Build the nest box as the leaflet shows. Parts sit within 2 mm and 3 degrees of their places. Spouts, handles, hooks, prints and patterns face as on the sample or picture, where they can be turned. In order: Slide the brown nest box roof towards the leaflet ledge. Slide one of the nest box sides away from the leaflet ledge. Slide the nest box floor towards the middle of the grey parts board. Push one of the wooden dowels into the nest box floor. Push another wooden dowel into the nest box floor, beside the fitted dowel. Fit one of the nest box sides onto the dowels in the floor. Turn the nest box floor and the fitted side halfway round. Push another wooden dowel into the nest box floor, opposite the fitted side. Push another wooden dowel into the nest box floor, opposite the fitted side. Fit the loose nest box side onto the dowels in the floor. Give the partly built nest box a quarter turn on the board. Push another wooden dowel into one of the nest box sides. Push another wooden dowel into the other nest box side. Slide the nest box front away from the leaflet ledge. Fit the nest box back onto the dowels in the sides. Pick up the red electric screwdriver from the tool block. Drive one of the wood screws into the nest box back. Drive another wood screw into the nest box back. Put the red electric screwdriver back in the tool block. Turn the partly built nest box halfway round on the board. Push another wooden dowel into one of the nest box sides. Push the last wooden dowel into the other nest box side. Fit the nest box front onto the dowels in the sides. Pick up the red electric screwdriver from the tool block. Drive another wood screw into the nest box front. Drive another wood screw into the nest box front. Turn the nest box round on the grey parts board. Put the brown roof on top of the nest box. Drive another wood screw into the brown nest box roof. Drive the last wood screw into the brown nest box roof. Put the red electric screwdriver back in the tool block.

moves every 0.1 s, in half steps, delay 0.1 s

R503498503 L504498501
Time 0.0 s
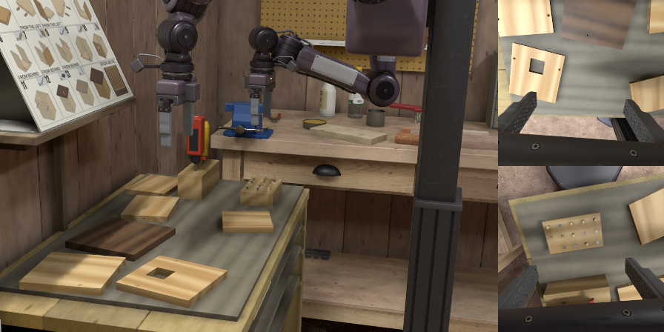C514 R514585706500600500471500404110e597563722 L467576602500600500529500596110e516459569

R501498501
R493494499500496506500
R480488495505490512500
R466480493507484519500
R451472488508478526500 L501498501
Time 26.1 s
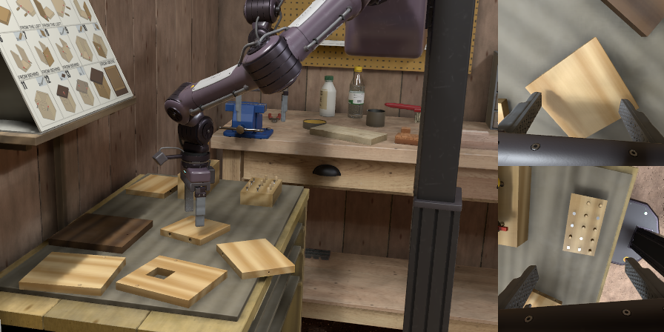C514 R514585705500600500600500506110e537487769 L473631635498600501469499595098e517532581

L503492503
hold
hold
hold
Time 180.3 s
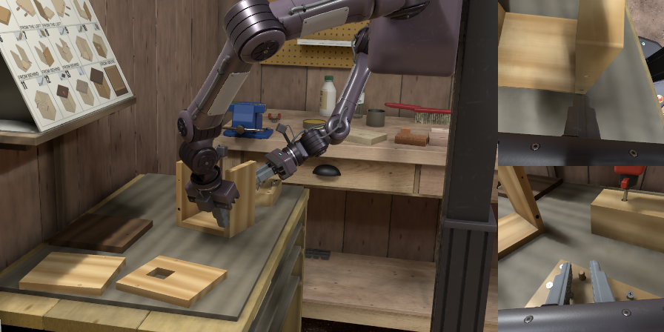C514 R505628704416547474470500596022e596534752 L492632626525587543587500450000e507515555

hold
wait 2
R501496499
R501490499
R503480500
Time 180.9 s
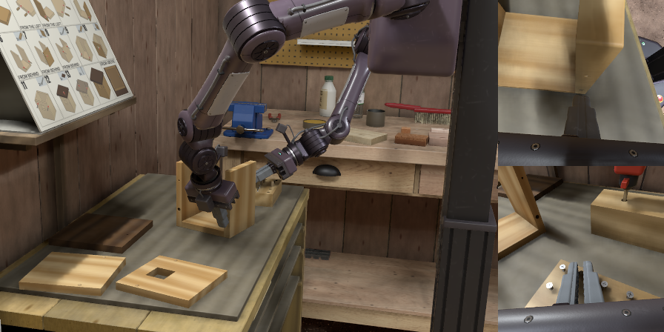C514 R505628704416547474470500596006e596534752 L492632626525587543587500450000e507515555

R503470500
R501466499499500499500
R501466496496502496500
R502474491487508491500
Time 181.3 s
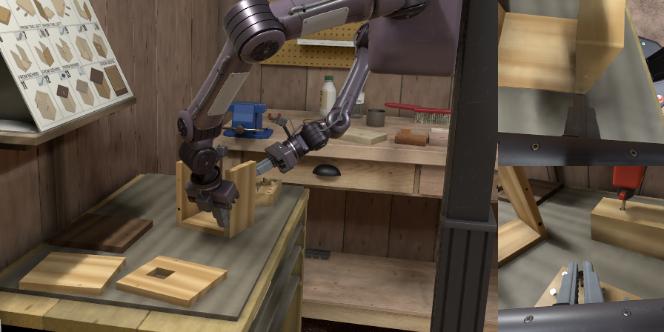C514 R505622704416548474471501596006e598529755 L492632626525587543587500450000e507515555

R504484490478514483500
R505494486470518476500
R505498483466522475500e492490503
R505500480466524472500
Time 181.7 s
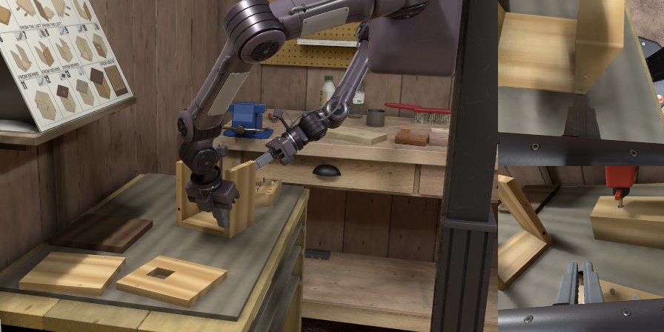C514 R506619702420553474481518596006e599527757 L492632626525587543587500450000e507515555

R503500481466524472500
R505500483466524472500
R505500483467526471500
R505500480469528472500
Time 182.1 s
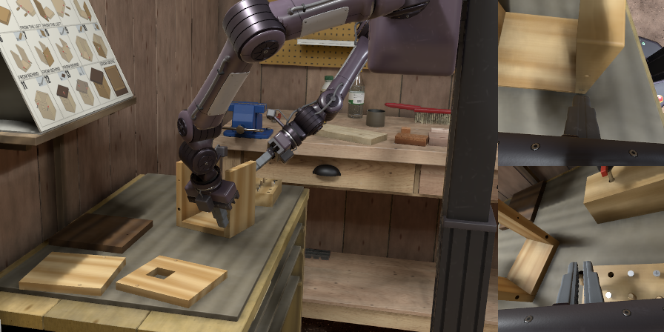C514 R506619698427562473505545589006e598525757 L491632626525587543587500450000e507515555

R503500481469528472500
R503500479469528472500
R503500479470530470500
R503502479470530470500
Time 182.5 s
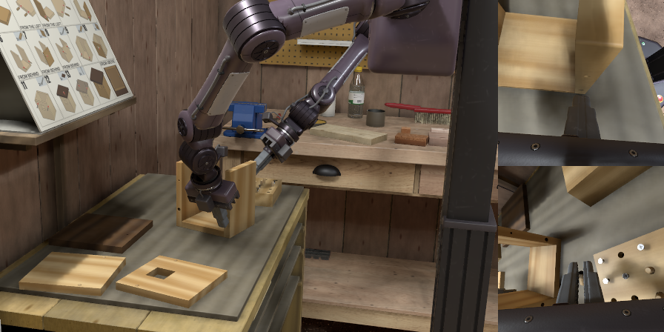C514 R507620694437572471538561569006e596526757 L492632626525587543587500450000e507515555

R502502480472530472500
R503504479473532470500
R504504477473532470500
R504502477474532472500
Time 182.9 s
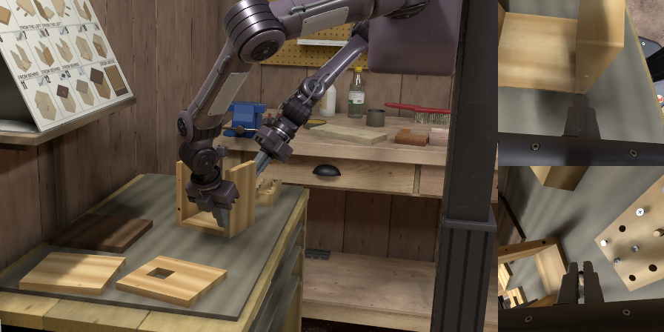C514 R507621690445578469563563547006e594527756 L492632626525587543587500450000e507514555

R504502474476532470500
R503504476476534470500
R503504476476534470500
R504504474477534471500
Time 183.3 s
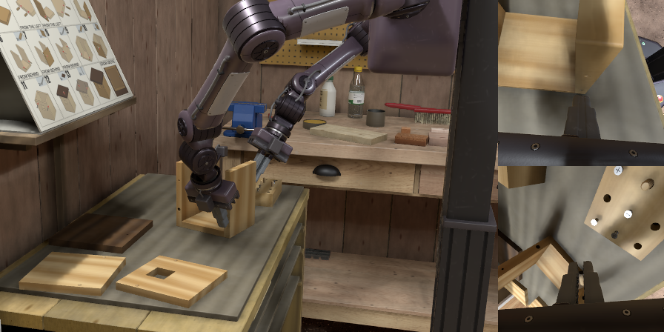C514 R507621685455583466584552517006e590530754 L492632626525587543587500450000e507514555

R503504473479536470500
R504504474480536468500e472516483
R504504474481536470500e472514483
R501504474483538471500
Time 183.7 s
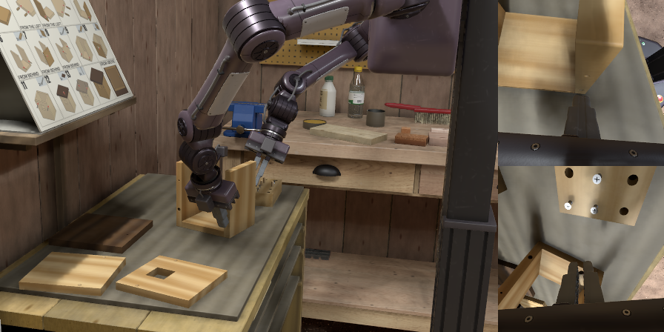C514 R508623678466586462594529482006e585535750 L492632626525587543587500450000e507514555

R503504473483536471500 L503498500
R501508474486532474500
R497514473489526479500
R496518475494518486500
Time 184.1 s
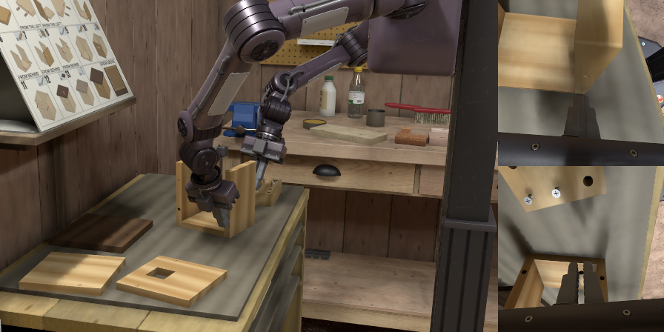C514 R508625673474588460589506456006e581539745 L492631626525587543587500450000e507514555

R493516481497508492500
R497510489
R500504494500500500500
hold
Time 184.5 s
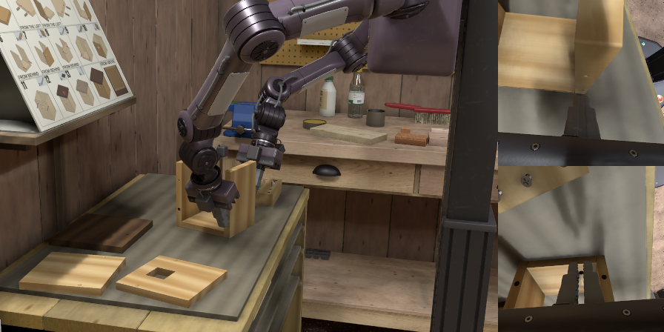C514 R506628669477588459587500451006e579542742 L492632626525587543587500450000e507514555

hold
hold
hold
R508500497
R515502492
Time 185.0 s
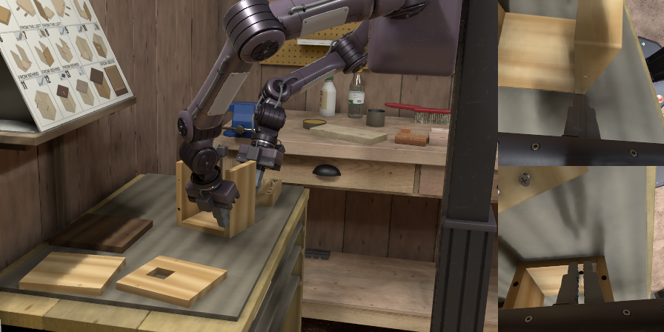C514 R506628669477588459587500450006e579542742 L492631626525587543587500450000e507514555

R525506485500502500500 L501500501
R532508480
R526508480 L502498504
R518510483
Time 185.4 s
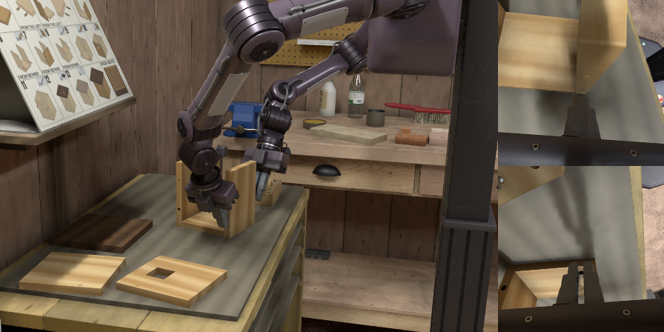C514 R511629666476588460586500450006e581543742 L491632627525587543587500450000e507515555

R508510485
R498506490
R497502492
R498500493 L503498503
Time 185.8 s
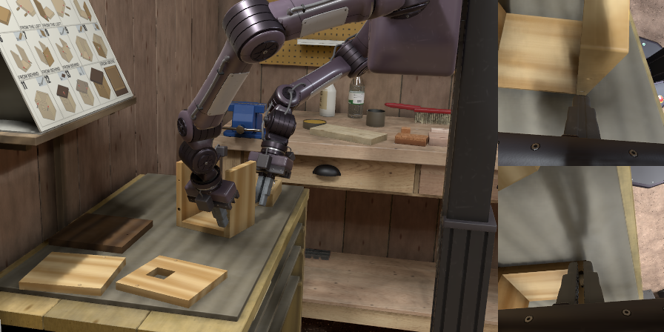C514 R513631663476588459586500450006e581544740 L491632627525587543587500450000e507515556

R498498493 L504498504
R498498493 L506498503
R498498496 L506500503
R498498493 L503500503
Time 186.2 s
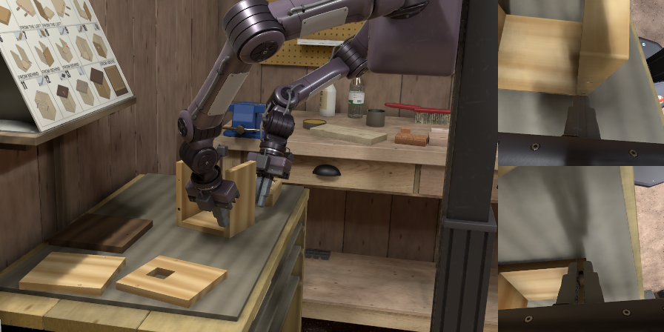C514 R512631662477588460586500450006e580545739 L492632628525587543587500450000e507515556

R497498492
L501498501
R498500496499500501500 L503498503
hold
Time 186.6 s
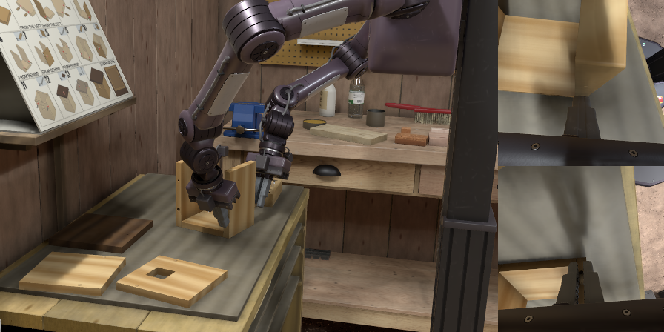C514 R511631661477589460586500449006e579545739 L492632628525587543587500450000e507515556

hold
R498498496
R497498492 L504498504
R495498488 L505498507
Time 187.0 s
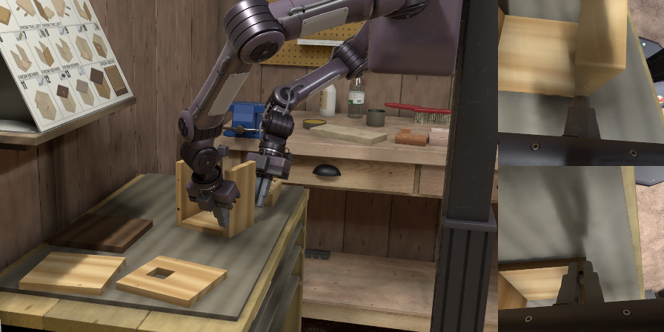C514 R511631661476588460586500449006e580545739 L492632628525587543587500450000e507515556

R494498486 L508498510
R491498484 L508498512
R490498481 L509498514
R489498479 L511498515
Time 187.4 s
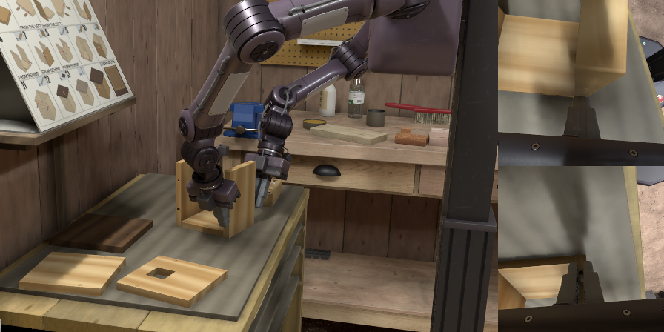C514 R510631659477589460586500449006e578546737 L492632628524587542587500451000e507515556

R488498478 L512498519
R489500479 L512498519504502498500
R490500481
L514498521
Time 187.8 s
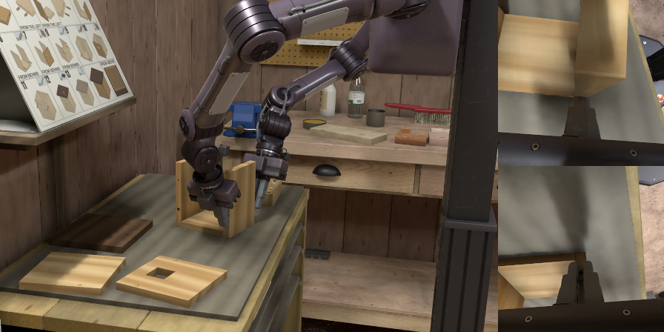C514 R510631658477589461586500450006e577546736 L492632628524588542587500451000e506515556

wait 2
R492500482
hold
R492500482
R490500481 L515498522
hold
R490500481 L515498525
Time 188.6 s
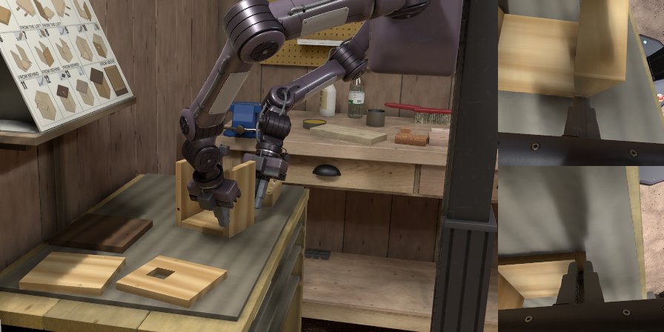C514 R509631657477589461586500450006e577547736 L492632628523588541587500451000e506515556

hold
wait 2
R492500482 L514498521
R492498485 L512498516
R495498490 L508498510
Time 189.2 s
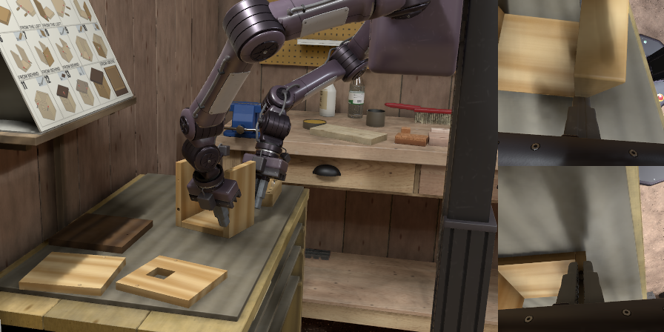C514 R509631657477589461586500450006e576547736 L492632628523588541587500451000e506515556

R498498493 L503498503
R500498497 L501498499
R501498499499500501516 L501498496
R503498500
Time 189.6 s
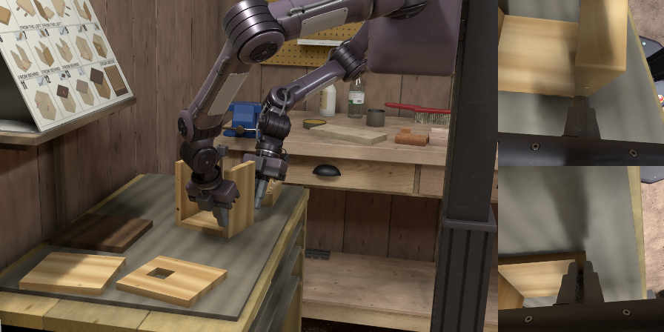C514 R509631657477588460586500449006e577547736 L492632628525587543587500450000e507515556

hold
L501498499
hold
hold
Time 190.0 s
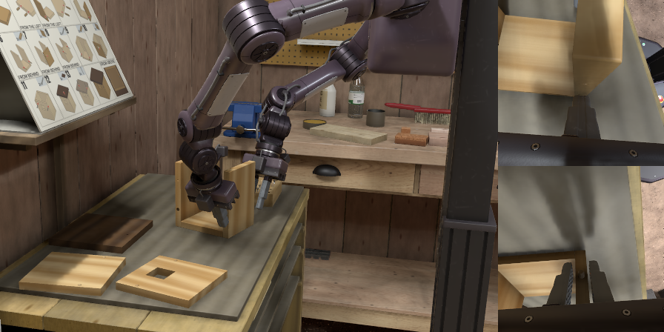C514 R509631657476588460586500450022e577547736 L492632627525587543587500450000e507515555

L500496500
R506494505 L490486502501492499500
R509488511 L479476505504484498500
R510480519503496505500 L460472515511476497500
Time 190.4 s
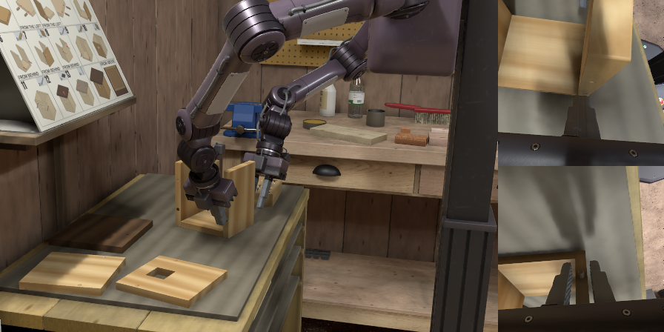C514 R510630658476588460586500450022e578546737 L490630628524586545589500454000e507515555

R511476526509488511500 L442476526519470493500
R512478532518480519500 L430498536528478493500
R507484534523474526500 L427524542531490496500
R504486531523472526500e506474524 L434532537521502500500
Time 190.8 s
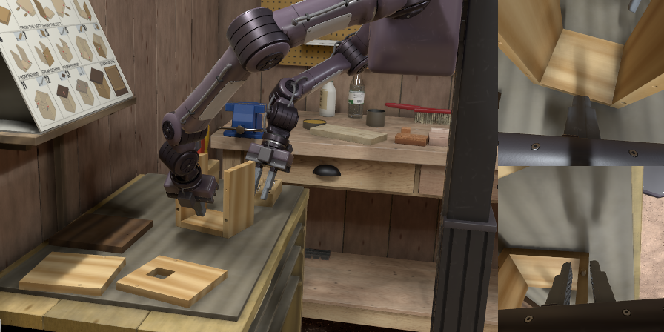C514 R512626664471589465591514460022e581543742 L476628634519576562595502469000e509519554

R506488529522472523500 L442528529507514504500
R506488529525472523500 L450512525492520506500
R507486531528468525500 L459492519476524508500
R509484532530466527500 L470482516469522510500e489478595
